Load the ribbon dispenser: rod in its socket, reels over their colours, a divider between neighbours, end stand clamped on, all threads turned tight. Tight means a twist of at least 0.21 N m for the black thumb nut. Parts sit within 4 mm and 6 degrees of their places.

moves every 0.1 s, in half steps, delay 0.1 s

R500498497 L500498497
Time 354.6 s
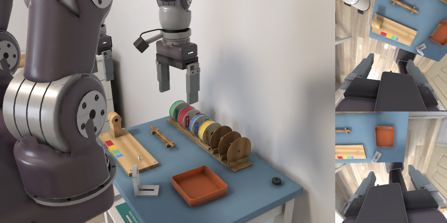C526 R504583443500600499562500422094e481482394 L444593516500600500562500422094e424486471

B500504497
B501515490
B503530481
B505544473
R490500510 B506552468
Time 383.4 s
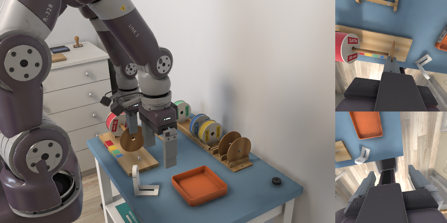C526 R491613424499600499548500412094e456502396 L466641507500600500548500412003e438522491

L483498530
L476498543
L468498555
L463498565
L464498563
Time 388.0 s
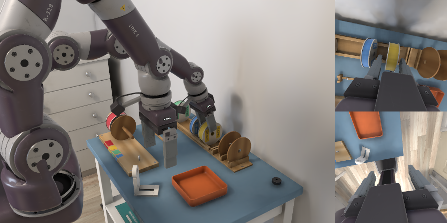C526 R491613424499600499548500412094e456502396 L533651528527595515549500413049e463560495

L499498498500500500460
L499498498500500500460
hold
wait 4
L493482498
L485464491
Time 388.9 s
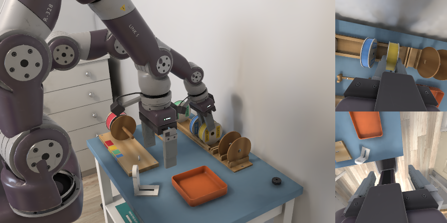C526 R491613424499600499548500412094e456502396 L533651527526595515549500413028e464560495

L463450481497500505500
L440448469495500512500
L420456460491500518500
L405472454490500519500
L399488456490500516500
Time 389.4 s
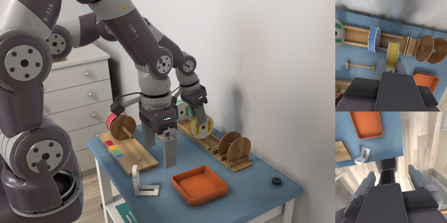C526 R491613424499600499548500412094e456502396 L522641522521597512548500413028e458544492

L397496460493500514500
L394500463493500511500
L394502463495500509500
L394504463495500509500
Re500502500 L396506462495500512500e474464493
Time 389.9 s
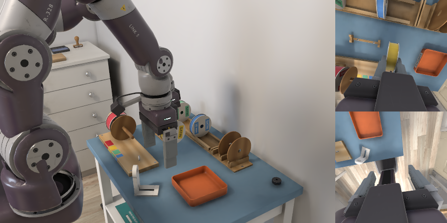C526 R491613424499600499548500412094e456502396 L496640511511599506548500412028e448530489

L398506462495500512500
L407508466495500512500
L425508472495500509500
L447504479496500508500
L470502489497500505500
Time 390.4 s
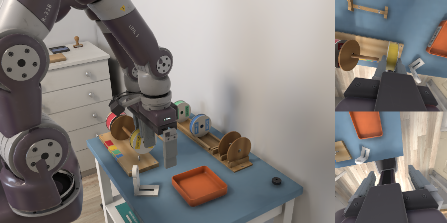C526 R491613424499600499548500412094e456502396 L472642502502600501548500412028e441522487

hold
hold
hold
hold
hold
hold
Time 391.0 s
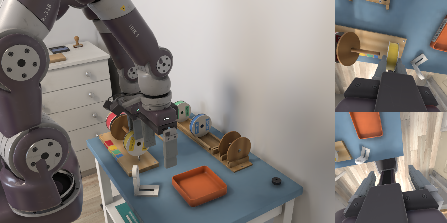C526 R491613424499600499548500412094e456502396 L469642501501600500548500412028e441522487

L493498511
L488498523
L485498526
L487498521
L487498521
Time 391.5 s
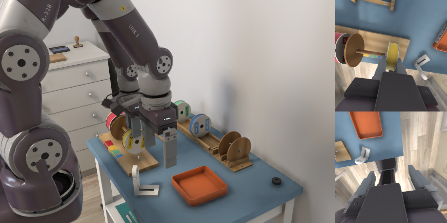C526 R491613424499600499548500412094e456502396 L467642505501600500548500412028e440522490

L485498526
L477498538
L470498551
L468498558
L468496558
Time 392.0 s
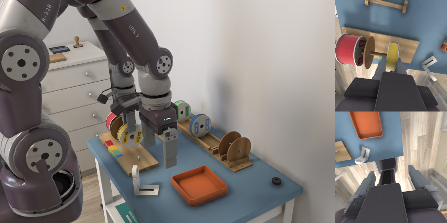C526 R491613424499600500548500412094e456502396 L462642515501600500548499412028e437523495

L473496546
L481498531503500500510
L489498515503500500504
L495498504
hold
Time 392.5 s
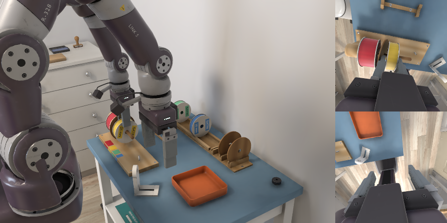C526 R491613424499600499548500412094e456502396 L457642524501600501548500412032e433523501

hold
hold
hold
L508480504
L523462509
L547450510
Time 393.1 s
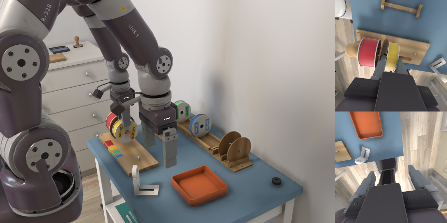C526 R491613424499600499548500412094e456502396 L458641524501600501548500412032e432522501

L568450504502500496500
L589470486504500492500
L601494468505500491500
L609508462505500488500
L609510459507500486497
